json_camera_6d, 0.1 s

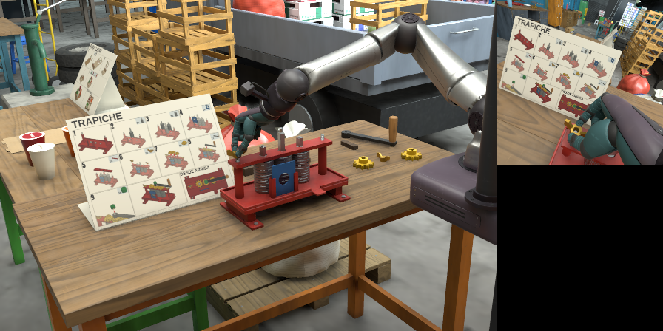R -27 -38 1509, -31 93 21, -48 -34 81, 5, tips 20 33 124, 15 62 126, 6 45 63, -10 43 56, -22 42 51. Base. Camera 707, -5 -93 -37
{"arm": {"position": [-0.027, -0.038, 1.509], "rotation": [-0.820, -0.145, -0.553, -0.483, -0.343, 0.806], "gripper": 0.005, "thumb": [0.020, 0.033, 0.124], "index": [0.015, 0.062, 0.126], "middle": [0.006, 0.045, 0.063], "ring": [-0.010, 0.043, 0.056], "little": [-0.022, 0.042, 0.051]}, "base": [0.000, 0.000, 0.000]}

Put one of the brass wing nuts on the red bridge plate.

{"arm": {"position": [-0.026, -0.037, 1.509], "rotation": [-0.817, -0.155, -0.556, -0.478, -0.360, 0.802], "gripper": 0.000, "thumb": [0.020, 0.055, 0.115], "index": [0.020, 0.037, 0.116], "middle": [0.006, 0.045, 0.063], "ring": [-0.011, 0.043, 0.056], "little": [-0.022, 0.042, 0.051]}, "base": [0.000, 0.000, 0.000]}
